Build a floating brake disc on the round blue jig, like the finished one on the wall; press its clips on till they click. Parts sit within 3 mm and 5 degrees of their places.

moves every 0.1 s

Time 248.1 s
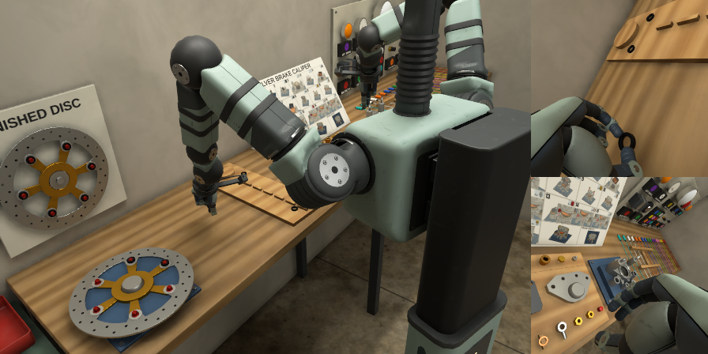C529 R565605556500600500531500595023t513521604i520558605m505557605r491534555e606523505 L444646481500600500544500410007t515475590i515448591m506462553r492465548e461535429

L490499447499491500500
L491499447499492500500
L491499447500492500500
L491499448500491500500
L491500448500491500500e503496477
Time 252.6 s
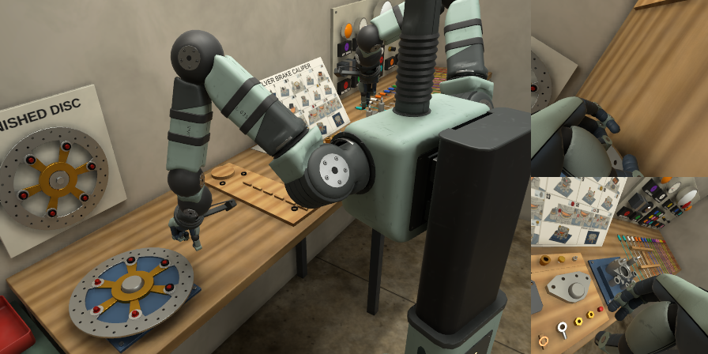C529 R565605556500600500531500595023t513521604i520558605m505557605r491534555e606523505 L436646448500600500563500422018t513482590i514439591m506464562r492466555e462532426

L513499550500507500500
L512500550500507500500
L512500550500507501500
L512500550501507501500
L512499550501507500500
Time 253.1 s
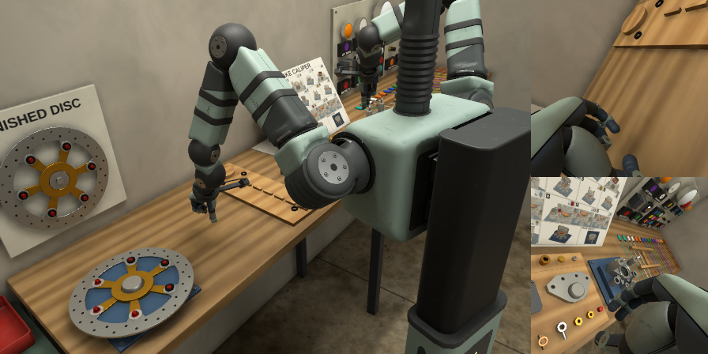C529 R565605556500600500531500595023t513521604i520558605m505557605r491534555e606523505 L444646476500600500551500414018t513482590i514439591m506464562r492466555e476534447

L511499549500507500500
L511500549500506500500
L512500550500506500500
L512499550501507500500
L512500550501507500500
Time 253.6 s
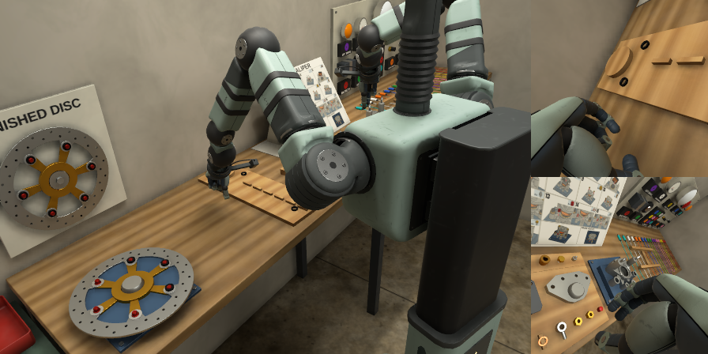C529 R565605556500600500531500595023t513521604i520558605m505557605r491534555e606523505 L451646502500600500541500409018t513482590i514439591m506464562r492466555e487538459

L511500550500507500500e503513512
L511500550500507500500e499515511
L511499549501507500500
L512500550501507500500e498520513
L512500549500507500500e494523512
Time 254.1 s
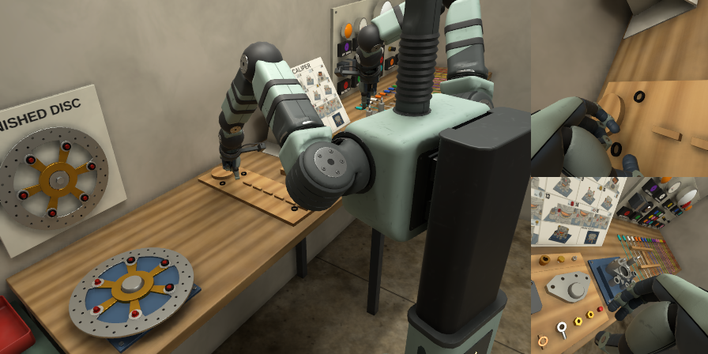C529 R565605556500600500531500595023t513521604i520558605m505557605r491534555e606522505 L459646533500600499527499404018t513482590i514439591m506464562r492466555e488547466

L510501546500506500500e495526512
L509502541501506500500e498528513
L507506529501505500500
L504509517
L502506507
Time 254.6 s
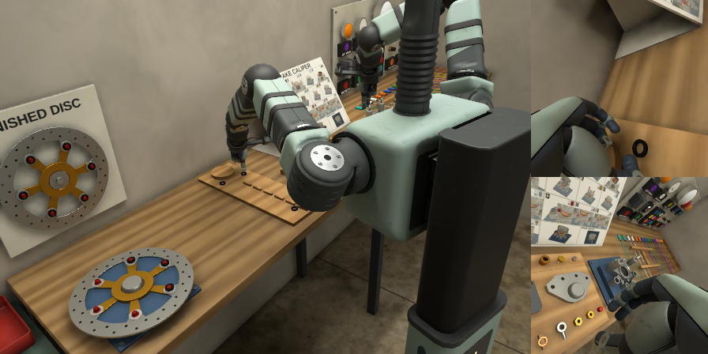C529 R565605556500600500531500595023t513521604i520558605m505557605r491534555e607523505 L463650550500600499520499402018t513482590i514439591m506464562r492466555e487559472

L501501501
hold
hold
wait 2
L498499498
hold
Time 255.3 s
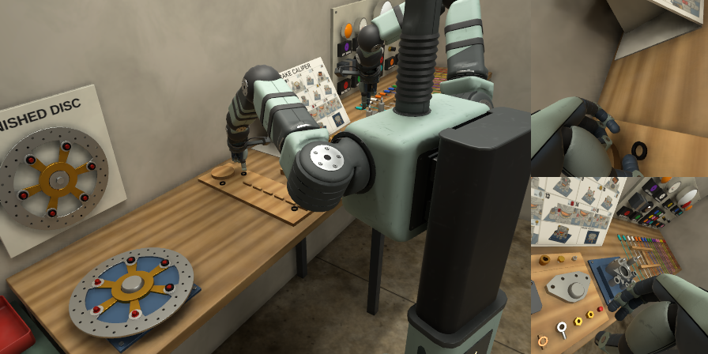C529 R565605556500600500531500595023t513521604i520558605m505557605r491534555e607523505 L463650550500600500520500402018t513482590i514439591m506464562r492466555e487560472

L499499498
hold
hold
L500505499
L500510499
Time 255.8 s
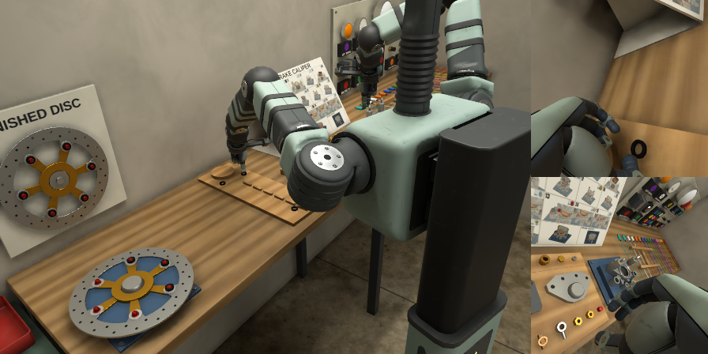C529 R565605556500600500531500595023t513521604i520558605m505557605r491534555e607523505 L463651550500600500520499402018t513482590i514439591m506464562r492466555e487561472

L500512499
L500512498
L500511498
L500508499
L501504499
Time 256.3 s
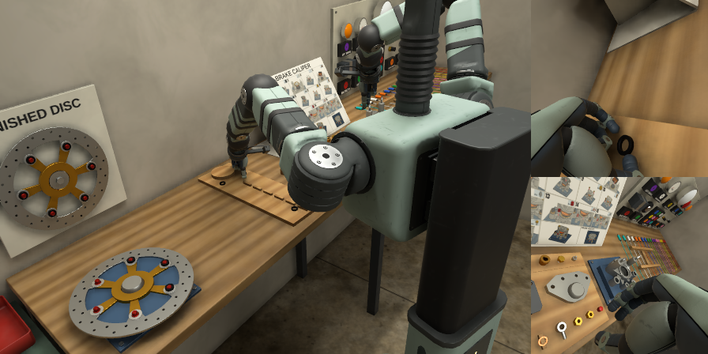C529 R565605556500600500531500595023t513521604i520558605m505557605r491534555e607523505 L462657550500600500520500402018t513482590i514440591m506464562r492466555e486565473

L501502498
L501502498500501500500
Li499498501
hold
Lt501499500i500500501
Lt501495500i500504501
hold
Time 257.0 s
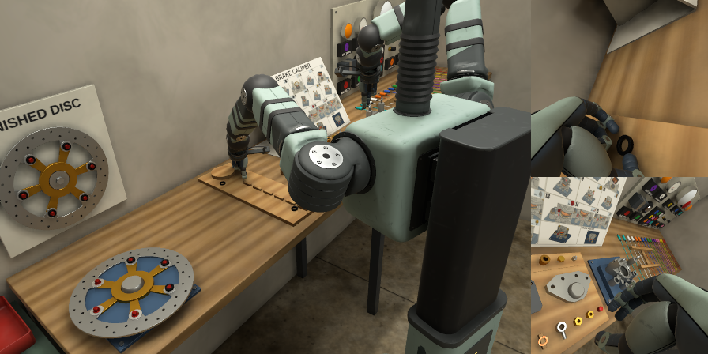C529 R565605556500600500531500595023t513521604i520558605m505557605r491534555e606523505 L462657550500600501519501402016t514481590i514440591m506464562r492466555e486566473

hold
Li500504501
Lt500498501i500504501
Li500505500
Lt500497500i501505500
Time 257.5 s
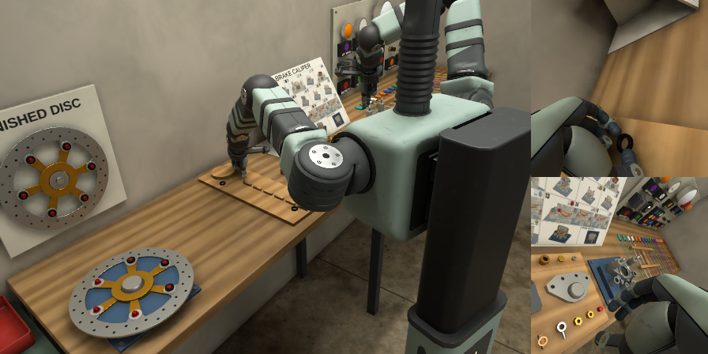C529 R565605556500600500531500595023t513521604i520558605m505557605r491534555e607523505 L462657551500600501519501402010t514477591i514444591m506464562r492466555e486566473

Li501505500
Lt500497500i500505501
Lt500500499i500501499
Lt500497498i500504498m500500498r500500498
Lt501493496i502508496m500500497
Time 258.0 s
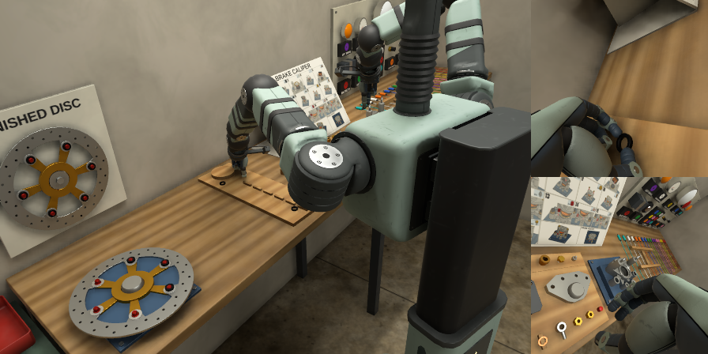C529 R565605556500600500531500595023t513521604i520558605m505557605r491534555e607523505 L462657551500600500519500402007t514475590i515447591m506463562r492466555e486566473

Lt501492497r500500497
L501501497t501492497i501509497m500500497
L501498497i501509497m500500497r500500498
L501493497t501491497r500500498
L500485498t501491496m500500497r500500498
